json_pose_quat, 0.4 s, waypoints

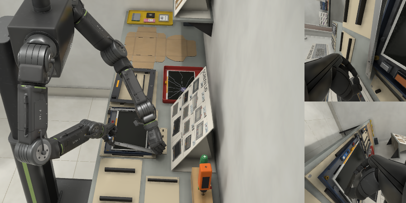R 293 -58 60, 50 0 -86, 3 100 2, 23, tips 14 15 105, 13 62 105, 5 38 53, -8 36 47, -18 36 42. L 512 -84 32, 59 3 -81, 7 99 9, 0, tips 15 -32 90, 16 -46 91, 5 -38 54, -8 -35 48, -18 -35 44. Base. Camera 497 -1325 1340, -2 77 -64, 100 5 2
{"right": {"position": [0.293, -0.058, 0.060], "rotation": [0.261, 0.017, 0.965, 0.007], "gripper": 0.023, "thumb": [0.014, 0.015, 0.105], "index": [0.013, 0.062, 0.105], "middle": [0.005, 0.038, 0.053], "ring": [-0.008, 0.036, 0.047], "little": [-0.018, 0.036, 0.042]}, "left": {"position": [0.512, -0.084, 0.032], "rotation": [0.310, 0.046, 0.949, 0.030], "gripper": 0.000, "thumb": [0.015, -0.032, 0.090], "index": [0.016, -0.046, 0.091], "middle": [0.005, -0.038, 0.054], "ring": [-0.008, -0.035, 0.048], "little": [-0.018, -0.035, 0.044]}, "base": [0.000, 0.000, 0.000]}

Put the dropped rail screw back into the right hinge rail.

{"right": {"gripper": 0.007, "thumb": [0.015, 0.038, 0.099], "index": [0.016, 0.040, 0.098], "ring": [-0.008, 0.035, 0.047]}, "left": {"position": [0.512, -0.082, 0.028], "rotation": [0.411, 0.031, 0.910, 0.037], "thumb": [0.015, -0.035, 0.088], "index": [0.016, -0.043, 0.089], "little": [-0.018, -0.034, 0.044]}, "base": [0.000, -0.001, 0.000]}
